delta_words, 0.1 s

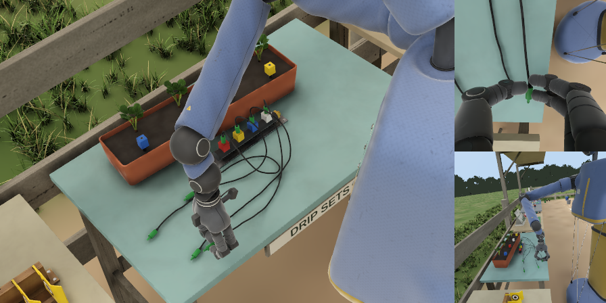R -190 1566 1121, -2 100 -1, 62 0 -79, 3, tips 0 -15 158, 15 6 160, -15 13 160. Base. Camera 1622, -7 73 67, 99 10 0

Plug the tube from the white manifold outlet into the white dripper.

R right 1 up 60 away 9 cw 16 close 3t500507497i500494497m500494497 B500500500
